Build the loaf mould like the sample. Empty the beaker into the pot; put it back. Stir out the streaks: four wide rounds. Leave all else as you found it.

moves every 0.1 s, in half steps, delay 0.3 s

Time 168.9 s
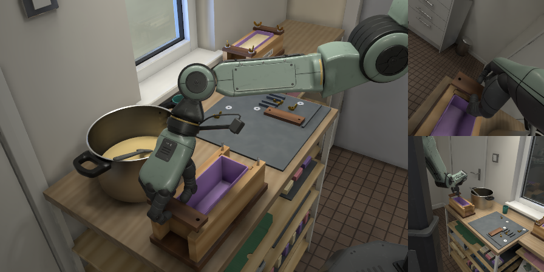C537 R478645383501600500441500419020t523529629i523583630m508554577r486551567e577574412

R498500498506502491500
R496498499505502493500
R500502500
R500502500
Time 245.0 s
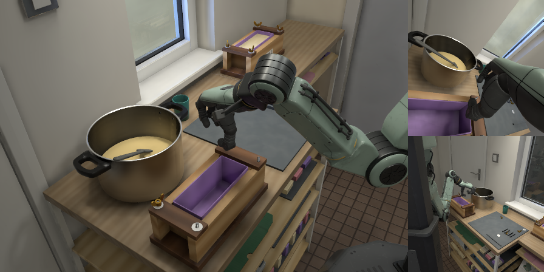C537 R501631430488599511452484586030t522521632i522587631m508552590r486549580e589636407

R564500584504518499500
R564500582502516500500t500503500
R562500582500516500500t500501500
R562500582500516500500t501503499i501497499m500500498r500500498
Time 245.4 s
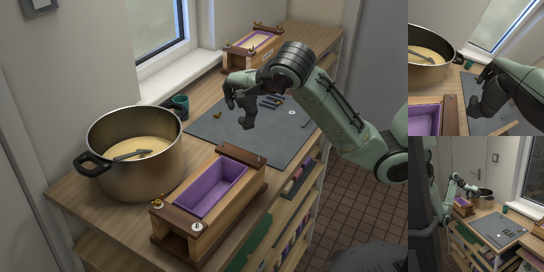C537 R516631449488598515463482591022t522526629i523583630m508552590r486549580e598640413

R564506584498518500500t500502500i500499500m499500500r500499500
R562514582496518499500t500501500i500499500
R562526580495516497500t500501501i500502501m500500501r500500501
R559536577495516497500
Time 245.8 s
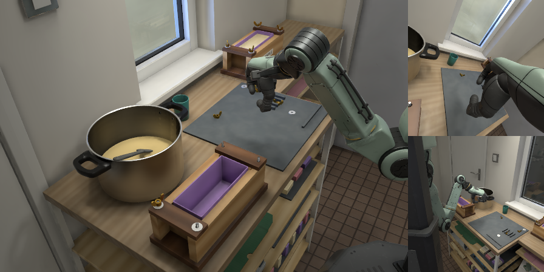C537 R528631465489598516473482595020t522528628i523582630m508552589r486549579e605642418

R554546573495518497500t500501500i500501500
R552554572493518495500
R552558570493516495500
R552558570493516495500
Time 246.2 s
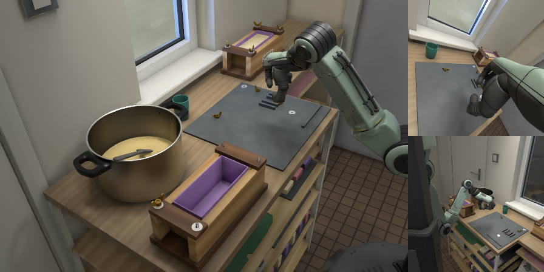C537 R542636482492599512485487598018t522530629i523582631m508552590r486548580e612644423

R552558570493516495500
R552558570493516495500
R546552561493514497500
R536546550495512497500
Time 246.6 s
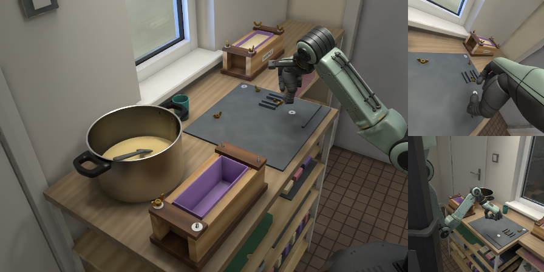C537 R555650499497600506499494600018t522530629i523582630m508552590r486548580e618645425

R522536532497508496500
R511528516
R503524506
R500520500
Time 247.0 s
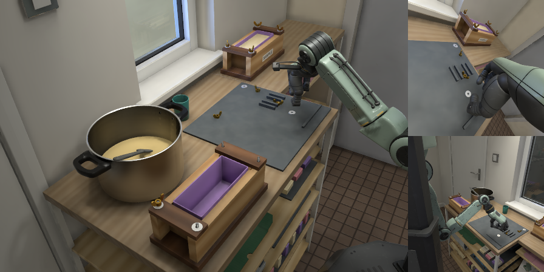C537 R565661512500600500509500600018t522530629i523582630m508552590r486548580e620645427

R500512500
hold
hold
hold
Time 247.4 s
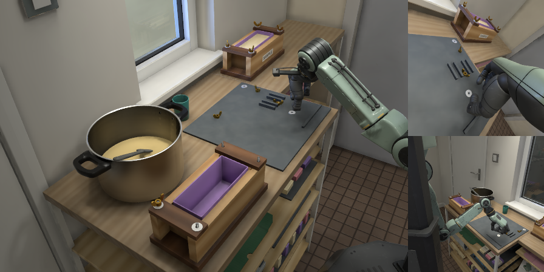C537 R566666513501600500509500600018t522530629i523582630m508552590r486548580e621645427

hold
R500510498
R500524498
R500534500
R500536500
R500530500
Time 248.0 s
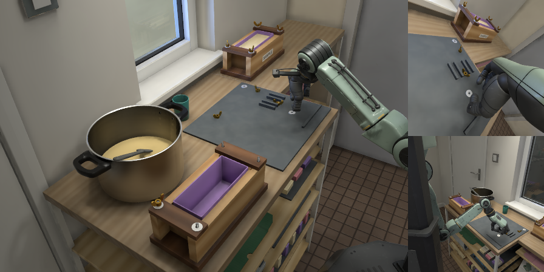C537 R566667513501600500509500600018t522530629i523582630m508552590r486548580e622645426

R500520500
hold
R500504498
Rt500502500i500499501
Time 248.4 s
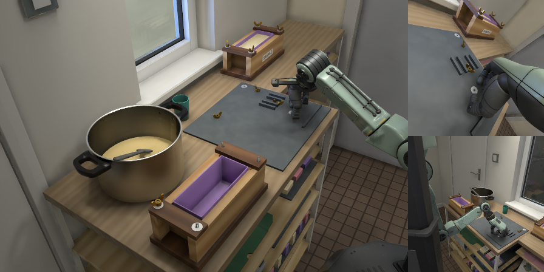C537 R566674513501600500509500600018t522530629i523582630m508552590r486548580e624646424

Rt500505500i500496501
hold
Ri500495500
R500504498t500502500i501495500
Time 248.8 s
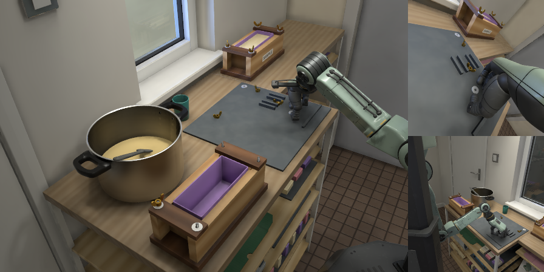C537 R566675513500600501509499600017t522531629i523582630m508552590r486548580e624646424

Ri501495500
Rt500502500i501496500
Rt500502500i500496501
Rt500503500i500496501
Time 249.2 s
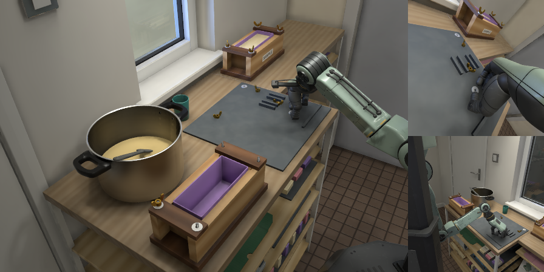C537 R566675513500600501509499600010t522536629i524577630m508552590r486548580e624646424

Ri500496501
Rt500503500i501495500
Rt500498500i500499500
Rt500501498i500497498m500500498r500500498
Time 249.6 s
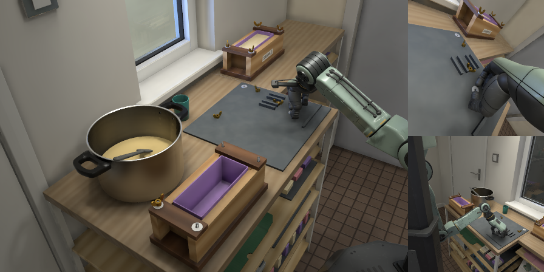C537 R566675513500600501509499600005t522538629i524573631m508552590r486548580e624646424

Rt500503498i500495498m500499496r500500496
hold
Rm500500496r500500496
Rm500500496r500500497
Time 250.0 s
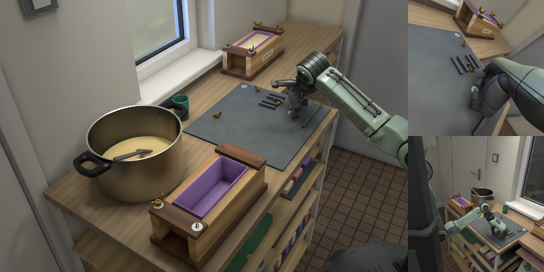C537 R566675513500600501509499600005t522538628i524572630m508552589r486549579e624646424

Rm500500496r500500497
Rm500500496r500501497
hold
R500500498m500501497r500501497
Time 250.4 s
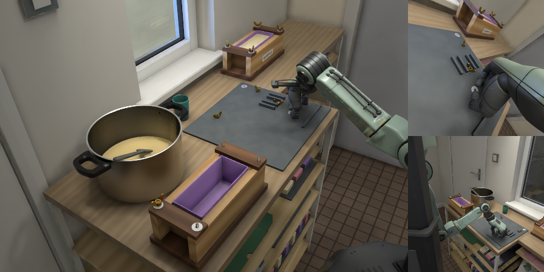C537 R566675513500600501509499600005t522538629i524572630m508552583r487549574e624646424

R499490494
R496480489500496500500
R487474474500486500500i500497499m500501499r500501499
R479476455500478500500t500502499i500498499m500500501r500501501
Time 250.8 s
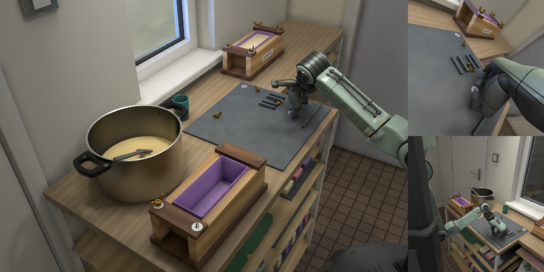C537 R566675513500600500509500600005t522538629i524571631m508553579r486550571e624646424

R473476440500470500500m500500502r500500502
R469474431498464500500
R468472427498462500500m500500502r500499502
R468472427498464500500t500503499i500497499
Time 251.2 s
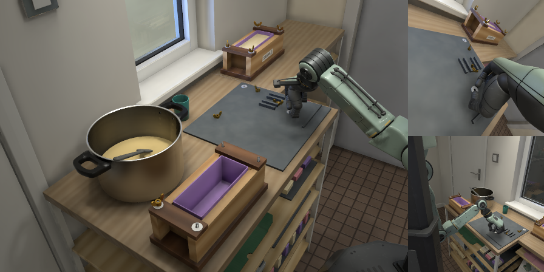C537 R563670507500600501500499600005t522538629i524571631m508553578r486550570e625646422

R466472429498464500500
R466474429498462500500t501504499i501496498m500500499r500501499
R466474427498462500500m500500498r500501498
R466472427498464500500i501495498
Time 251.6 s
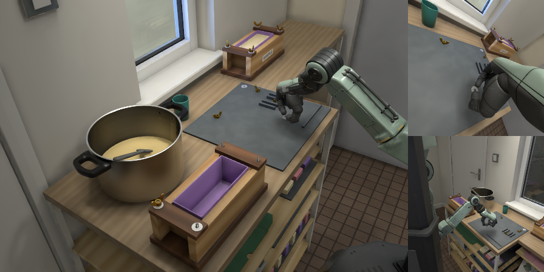C537 R555663490501600501470499595005t522538629i524571631m508553581r486550572e629646417

R466472427498464500500t500505498m500500498r500500498
R466472427498462500500
R466472429498462500500
R466472429498462500500
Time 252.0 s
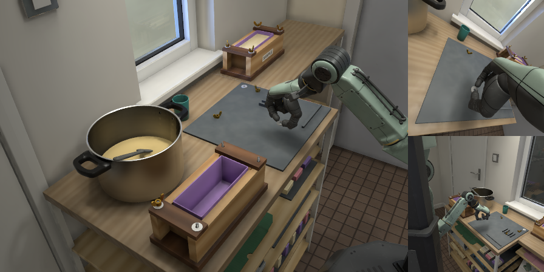C537 R547657474501600501444499583005t523538629i524571631m508553579r486551571e631647415

R466472427498464500500
R466472427498464500500
R466472429498462500500
R466472429498462500500
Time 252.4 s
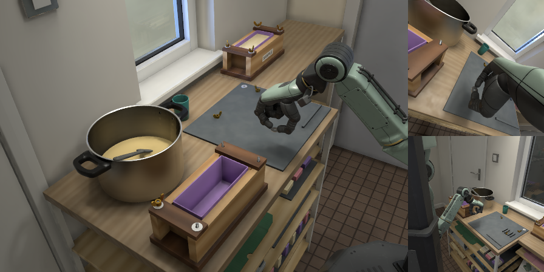C537 R540651458501600501423500564005t522538629i524571631m508553578r486550569e630646416

R466472427496464501500
R466474427496464501500
R467474433498464500500
R470476438498468500500
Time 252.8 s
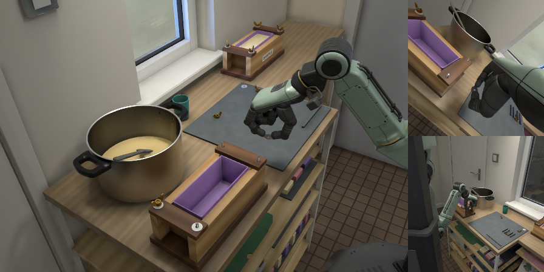C537 R533645442500600501408500540005t522538629i524571631m508553578r486550569e624646417

R477490453498476500500
R487504472498486500500
R494514487498492500500t500504498i500496498
R497518496t500503499i500497499m500500501r500500501
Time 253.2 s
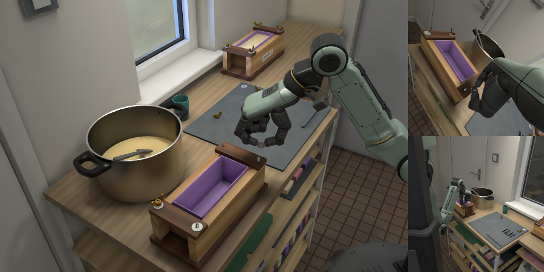C537 R526640428500600501401500516005t522538629i524571631m508553578r486550569e616645417

R500512500m500500502r500500502
R500504500m500500503
Rr500499502
hold
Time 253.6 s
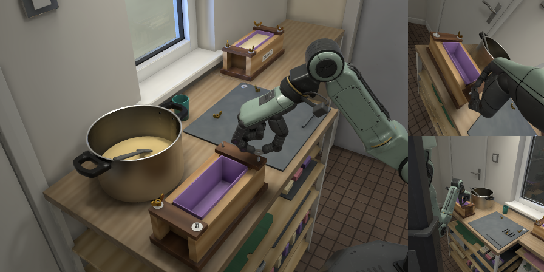C537 R525643425500600500401500511005t522538629i524571631m508553579r486550570e616645417

hold
R500502502
R498506502
R498510502
R500512502
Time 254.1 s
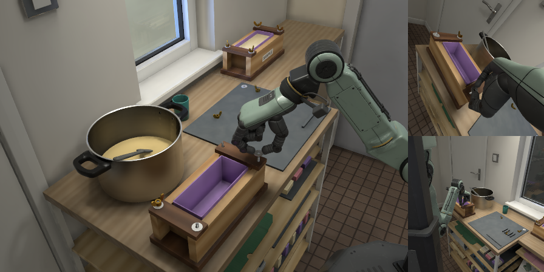C537 R525643425500600500401500511005t522538629i524571631m508553581r487549572e617645417

R500512500
R500510500
R500510500
R500510500
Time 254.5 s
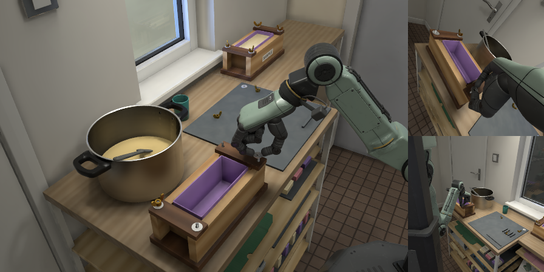C537 R525646425500600500401500511005t522538629i524571631m508553581r487549572e618645416

R500500500
hold
hold
hold
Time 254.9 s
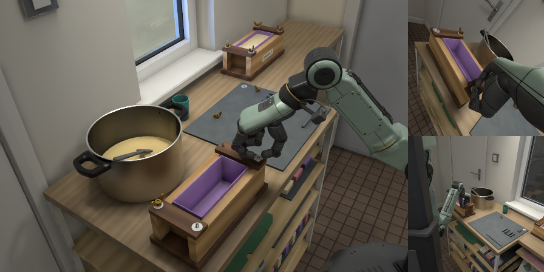C537 R525648425500600500401500511005t522538629i524571631m508553581r487549572e620646416

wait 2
R500494498
R500490498
R500486500
R500484500
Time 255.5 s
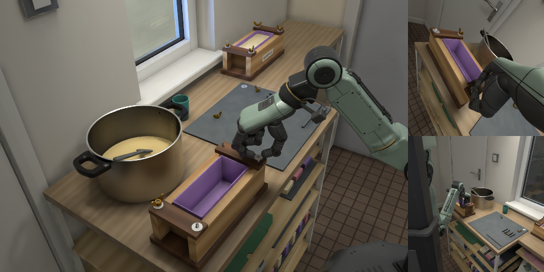C537 R525647425500600500401500511005t522538629i524571631m508553581r487549572e620646416

R500486500
R500490500
R500494500
hold
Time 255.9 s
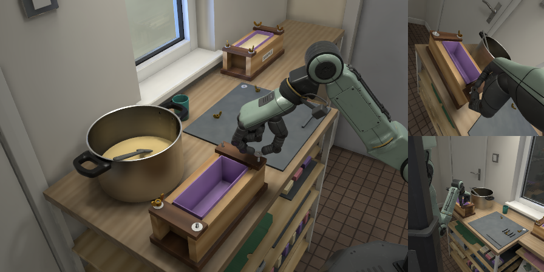C537 R525644425500600500401500511005t522538629i524571631m508553581r487549572e617645416

hold
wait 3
R500504502504500499500
R502508502
R502508500504500501500
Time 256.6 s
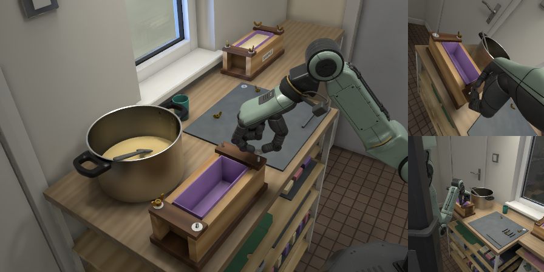C537 R525643425500600500401500511005t522538629i524571631m508553581r487549572e616645417

R500508500504500501500
R500510500
R500512500
R500510500
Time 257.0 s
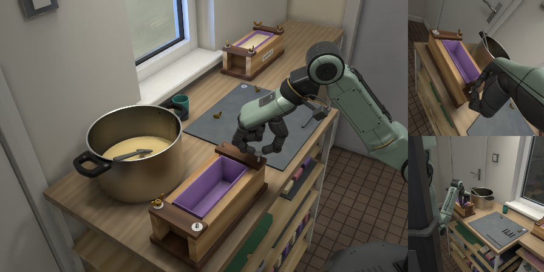C537 R525644426500600503401499511005t522538629i524571631m508553581r487549572e618645416

R500510500
R500510500
R500510500
R500512500
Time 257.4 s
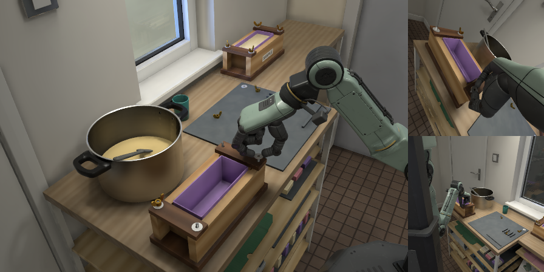C537 R525647426500600504401500511005t522538629i524571631m508553581r487549572e619646416

R500510500
hold
hold
Rt501503499i501498498m500500501r500500501
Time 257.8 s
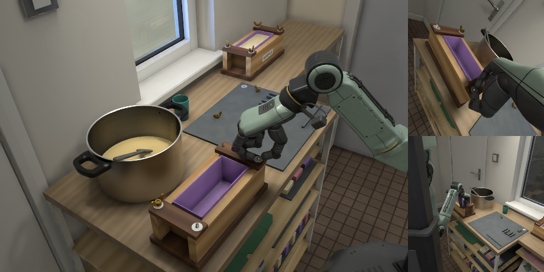C537 R525649426500600504401500511005t522538629i524571631m508553581r487549572e621646416

Rt500501499i500499499
Rt500499500i500500501m500500499r500500499
Ri500501501m500500499r500500499
Ri500501500
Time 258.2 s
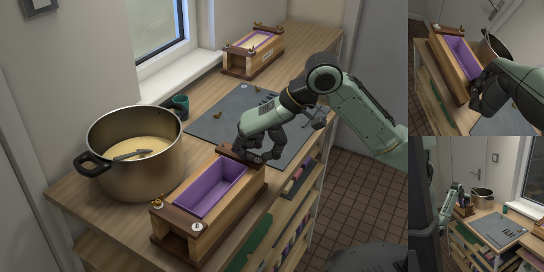C537 R525649426500600504401499511005t522538629i524571631m508553582r487549573e622646416

Rt500497500i499505499m500500502r500500502
Rt500496500i499506499m500500504r500499504
Rt500494500i499508500m500500506r500499505
Rt500496500m500500505r500499505
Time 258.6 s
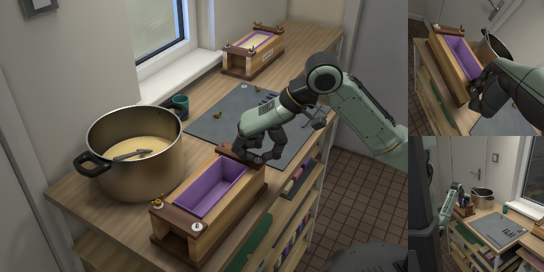C537 R525649426500600504401499511006t522537629i524572631m508553581r487549572e622646416

Rt500499500i500503500m500500504
Rr500500502
Rm500500502r500500501
hold
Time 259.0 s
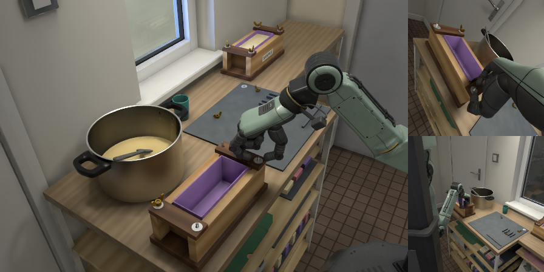C537 R525649426500600504401499511016t522531629i523580631m508553587r487548578e622646416

R500492500r500500501
R500480500
R501474506t500498500i499502500
R501476518
R500484543
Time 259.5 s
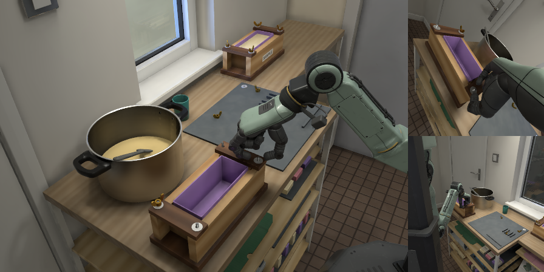C537 R525648426500600504401499511015t522532629i523580631m508553589r487548579e621646416

R500494567
R502500587
R502500599
R503500605500500500500
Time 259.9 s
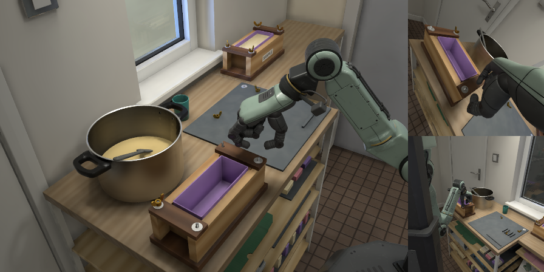C537 R525644432500600504401499511018t522531629i523582631m508553590r487548580e617645417

R503498605
R503498603500500500500
R503500603
R503500603500500500500
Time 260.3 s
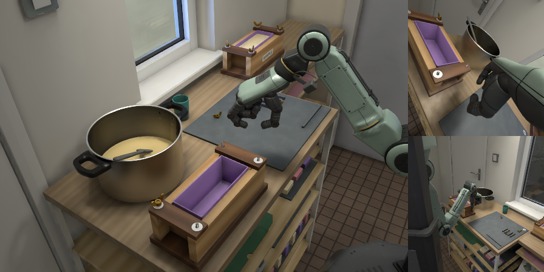C537 R526644454500600503401500511018t522530629i523582631m508553590r487548580e614644424

R503500603
R503500603
R503500603
R503498603500500500500
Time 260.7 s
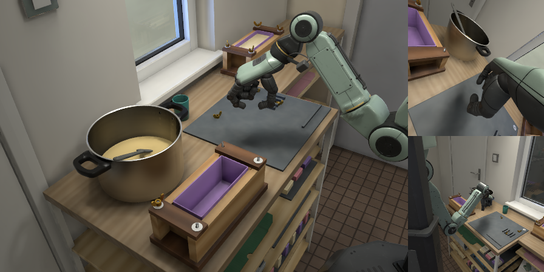C537 R527644477500600502401500510018t522530629i523582631m508553590r487548580e609641434

R503500603
R503504603
R503510603
R502516601
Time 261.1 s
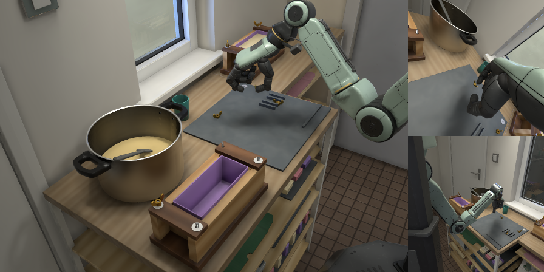C537 R527644500500600501401500510018t522530629i523582631m508553590r487548580e604637447

R502524599500500500500
R502532597
R501538595
R503540591
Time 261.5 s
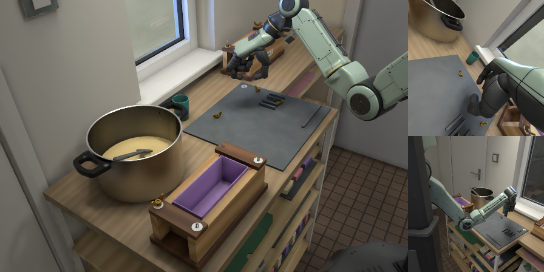C537 R528647523500600501400500510018t522530629i523582631m508553590r487548580e602630460

R502540587
R501538581
R501536573502500500500
R502532555
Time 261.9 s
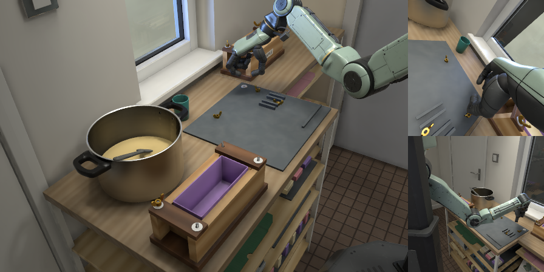C537 R529654541501600500400501510018t522530629i523582631m508553590r487548580e600621472

R500528531502500502500
R499526514
R499522504
R498514500
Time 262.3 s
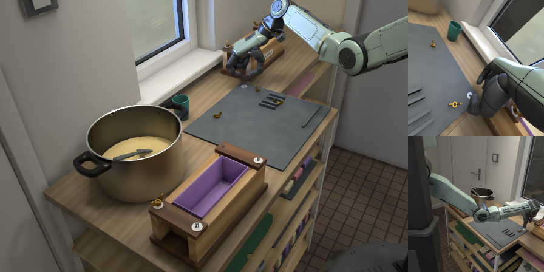C537 R530663558501600499400501510018t522530629i523582631m508553590r487548580e599610484

R500508498
hold
hold
hold
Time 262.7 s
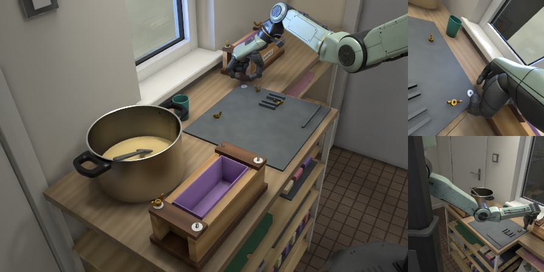C537 R529667560500600500400500510018t522530629i523582631m508553590r487548580e599609485

R500500500
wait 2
R498510502
R497522505
R497530505
R498534502
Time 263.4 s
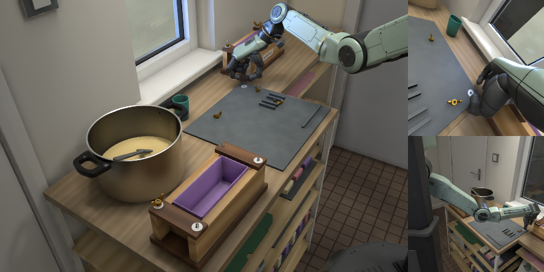C537 R529667559500600500400500510018t522530629i523582631m508553590r487548580e599609485

R500528500
R500518500
R500508500
hold
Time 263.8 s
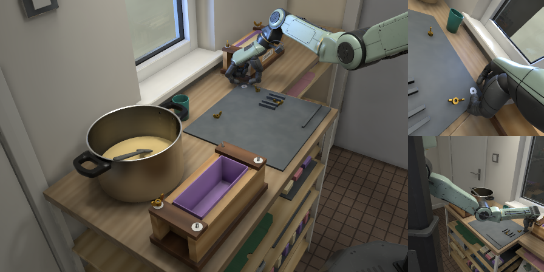C537 R529673560500600500400500510018t522530629i523582631m508553590r487548580e598607486

hold
Rt500502500i500499501
Rt500505500i500496501
hold
Ri500495500
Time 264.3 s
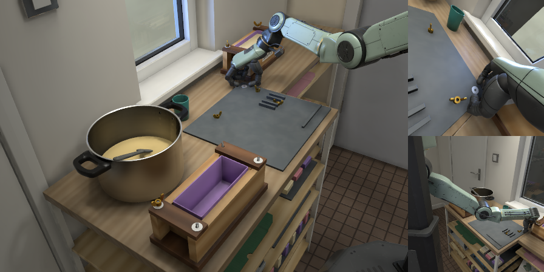C537 R529675560500600500400500510017t522530629i523582630m508553590r487548580e598607486

Rt500502500i501495500
Ri501495500
Rt500502499i500495500
Rt500502499i500495500
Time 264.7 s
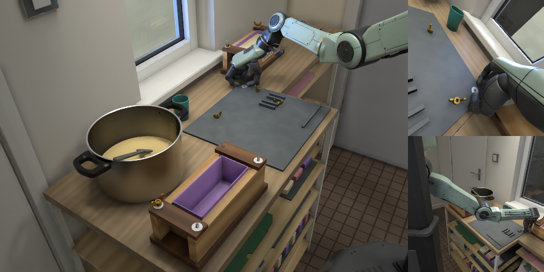C537 R528675560500600500400500510012t522535629i523579631m508553590r487548580e598607486

Rt500503500
Ri500496500
Rt500498500i500500501
Rt500500499i500498500m500500499r500500499
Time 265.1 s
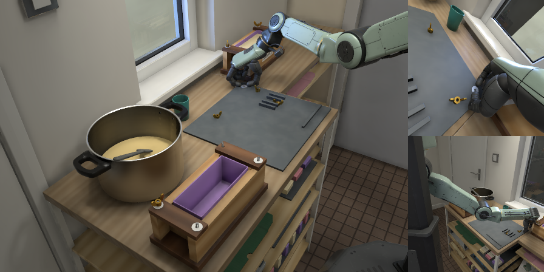C537 R529675560500600500400500510007t522537628i524574630m508553590r487548580e598607486

Rt501503498i501496499m500499496r500500496
hold
Rt500503499m500500496r500500496
Rm500500496r500500497
